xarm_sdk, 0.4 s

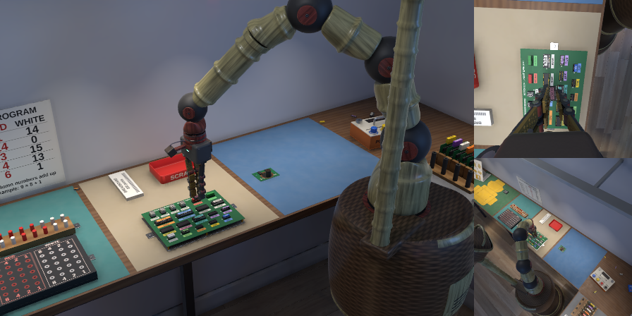R 524 293 98, 0 -1 -100, -98 19 0, 14. Base. Camera -520 1213 990, 60 -63 -49, -73 -69 -1
arm.set_servo_cartesian([523.6, 292.9, 98.2, 179.9, -0.9, -100.7])
arm.set_gripper_position(91)
base.move(0.0, 0.0, 0.0)

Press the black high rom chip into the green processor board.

arm.set_servo_cartesian([519.8, 364.0, 71.0, 179.7, -0.4, -105.1])
arm.set_gripper_position(2)
